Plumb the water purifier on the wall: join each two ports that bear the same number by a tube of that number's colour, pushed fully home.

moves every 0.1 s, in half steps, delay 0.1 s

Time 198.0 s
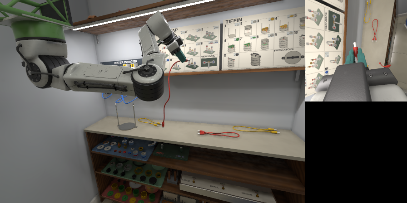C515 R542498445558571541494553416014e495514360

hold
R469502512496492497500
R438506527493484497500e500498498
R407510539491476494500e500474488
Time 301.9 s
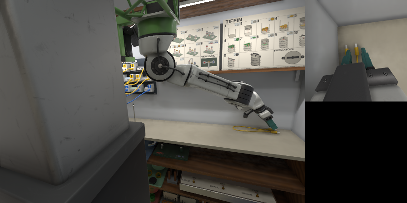C515 R681611447556581483471500404033e590540399

R504530501
R502520500
hold
hold
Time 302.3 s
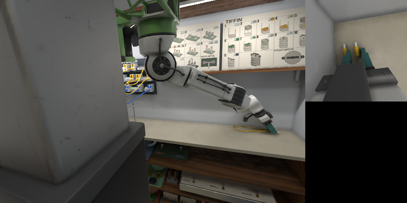C515 R682617447556581481468500405033e587543405

hold
R500500500500500500467
hold
hold
hold
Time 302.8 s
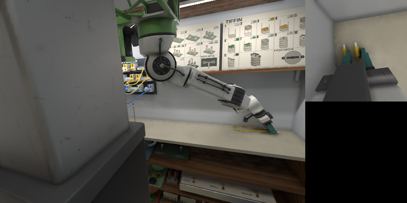C515 R682618447556581482469500405032e587543406

hold
hold
hold
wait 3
R490486486500498500500
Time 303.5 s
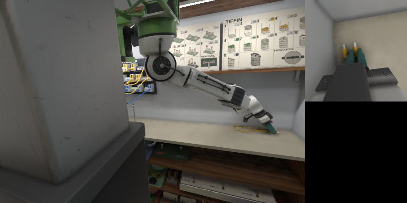C515 R682618447556581482469500405014e587543406

R479472470500496500500
R467452449500494500500
R456436441500492500500e498500369
R447420435500490500500e490496368
